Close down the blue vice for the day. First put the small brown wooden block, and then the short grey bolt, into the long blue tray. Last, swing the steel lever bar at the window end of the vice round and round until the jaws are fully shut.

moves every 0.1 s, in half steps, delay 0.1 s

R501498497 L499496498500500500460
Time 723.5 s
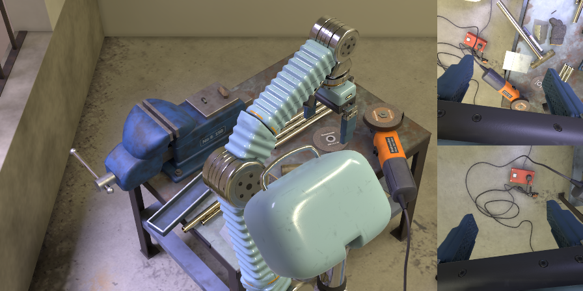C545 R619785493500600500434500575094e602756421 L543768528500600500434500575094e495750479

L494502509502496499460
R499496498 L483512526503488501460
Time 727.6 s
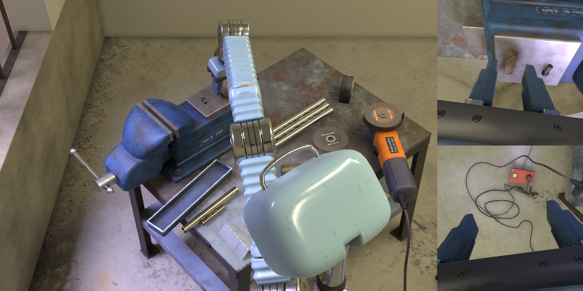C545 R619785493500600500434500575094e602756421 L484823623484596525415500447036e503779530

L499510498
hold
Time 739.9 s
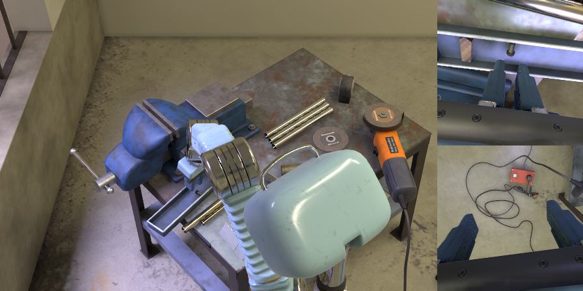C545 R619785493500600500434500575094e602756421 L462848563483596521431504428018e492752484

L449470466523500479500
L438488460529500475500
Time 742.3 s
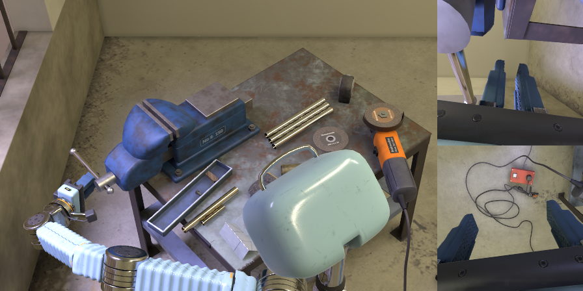C545 R619785493500600500434500575094e603755421 L395859581542515589488599489018e431828481

L497492499503498501500
hold
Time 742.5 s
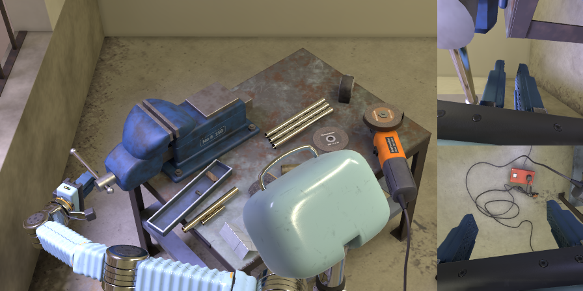C545 R619785493500600500434500575094e603755421 L395859581542515590488599490018e431828482

hold
L498464501500500500482
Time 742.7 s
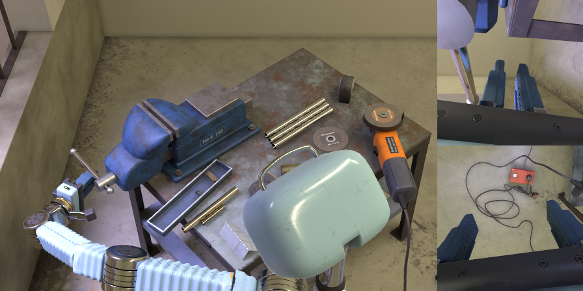C545 R619785493500600500434500575094e603755421 L395859581542514590488599490018e431828481

L495430503
L501400497502500499500
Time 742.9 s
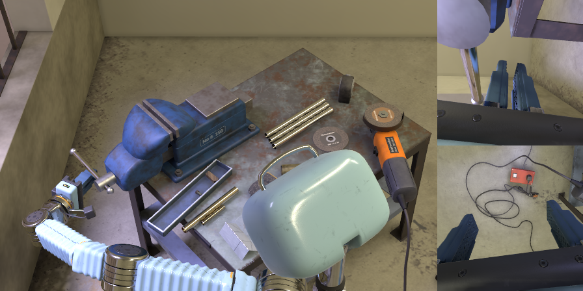C545 R618785493500600500434500575094e603755421 L394855582542514590488599490005e431827481

L509392488e509424476
L525384468
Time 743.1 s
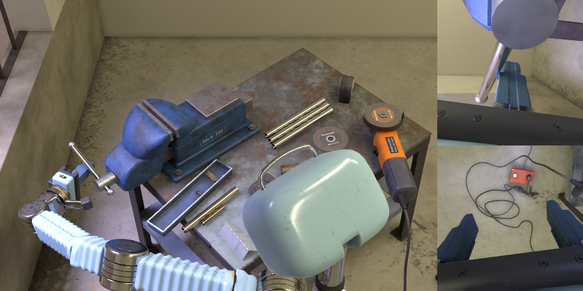C545 R618785494500600500434500575094e603756421 L394846581542514590488599490000e432822481

L543398451
L557430432500500500500
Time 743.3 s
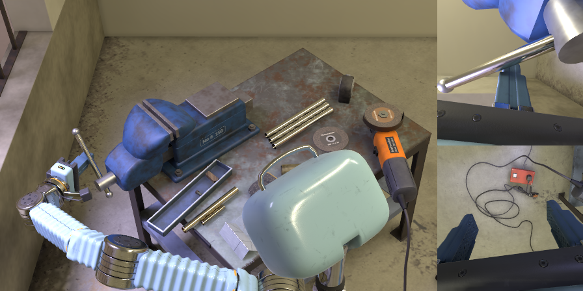C545 R619785493500600500434500575094e603756421 L397834578541514590488599490000e432812476

L569456421
L572490414e532434406
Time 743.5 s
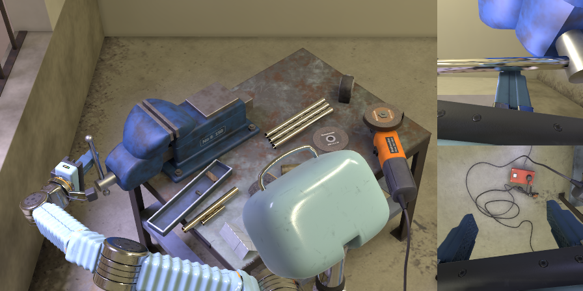C545 R619785493500600500434500575094e603756421 L405827568541514590488599490000e436797461

L571520417e527458418
L563554427e516488430
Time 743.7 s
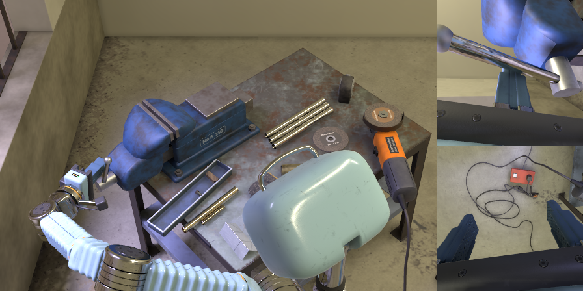C545 R619785493500600500434500575094e603756421 L411828562540514590488599490000e438794456

L549578442
L534598463
